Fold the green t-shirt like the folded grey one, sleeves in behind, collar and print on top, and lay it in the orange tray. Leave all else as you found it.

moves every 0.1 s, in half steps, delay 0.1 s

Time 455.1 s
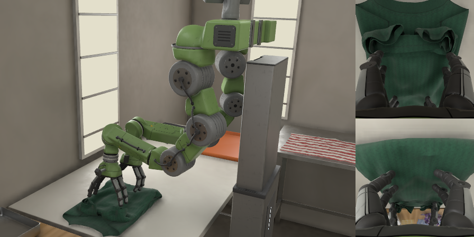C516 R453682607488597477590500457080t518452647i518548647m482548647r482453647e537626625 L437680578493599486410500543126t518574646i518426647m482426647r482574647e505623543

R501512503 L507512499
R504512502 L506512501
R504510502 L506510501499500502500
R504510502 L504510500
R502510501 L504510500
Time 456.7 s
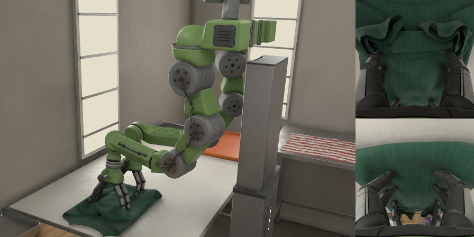C516 R452687608489597477590500457080t518452647i518548647m482548647r482453647e537627626 L439687578493598484410500543126t518574646i518426647m482426647r482574647e506625543

hold
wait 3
R503502499
R503504499t500500499i500500499
hold
R500502500
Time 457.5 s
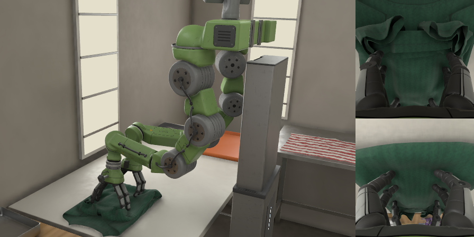C516 R453688608489597477590500457080t518452646i518548646m482548647r482453647e537627626 L439688578493598484410500543126t518574646i518426647m482426647r482574647e506625543

R500502500
R501502498
R501502498t500500501i500500501
R503504503
R507504510i500499501
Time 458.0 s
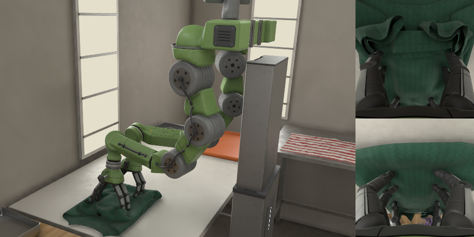C516 R452688608489597477590500457080t518452646i518549646m482548647r482453647e537627626 L439688578493598484410500543126t518574646i518426647m482426647r482574647e506625543

R509504513
R510504516
R510506516
R510508516
R510508518
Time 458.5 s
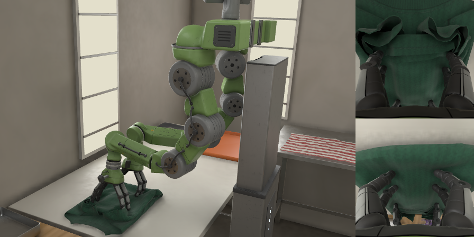C516 R454689611488597477590500457080t518452647i518548647m482548647r482453647e538628626 L439688578493598484410500543126t518574646i518426647m482426647r482574647e506625543

R511508518
R511510518
R511510518r500499500
R514510517
R514512517
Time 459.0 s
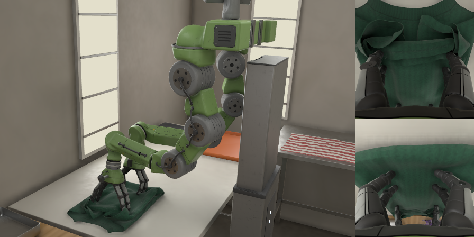C516 R455689615488597477590501457080t518452647i518548647m482548647r482452647e539628627 L439688578493598484410500543126t518574646i518426647m482426647r482574647e506625543

R514512517
R513512519t501501500
R513512519
R513512519m500499500
R515512520
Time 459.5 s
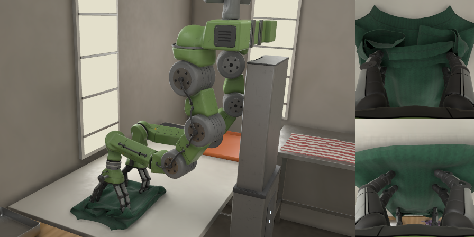C516 R457689619488597477590500457080t518452647i518548646m482548647r482452647e541628628 L439688578493598484410500543126t518574646i518426647m482426647r482574647e506625543

R515512520
R514512517
R514512517
R513512515t501501500
hold
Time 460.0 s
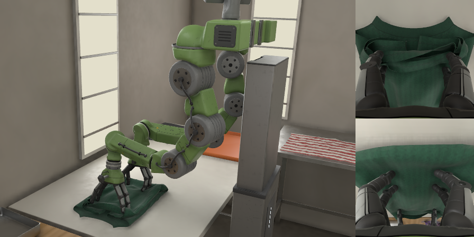C516 R459689624488597477590501457080t518452647i518548646m482548646r482452647e543628628 L439688578493598484410500543126t518574646i518426647m482426647r482574647e506625543

hold
R507512503
hold
Ri500498501
hold
hold
Rm500500501
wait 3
R509512509t501501501m500499500r500499500
R511512514 L502502501
R514514517m500499499 L502504501
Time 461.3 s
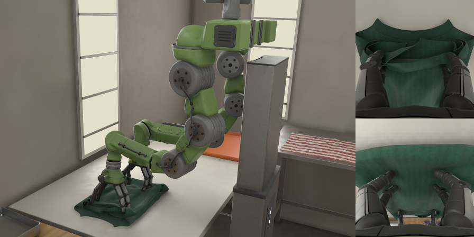C516 R460689625489597477590500457080t519452646i518548647m482548647r482452647e543628628 L439688578493598484410500543126t518574646i518426647m482426647r482574647e506625543

R514514517
R516514518r500501500 L499502502
R516514518r500501500
R513514519 L502500501
R513514519m500501500
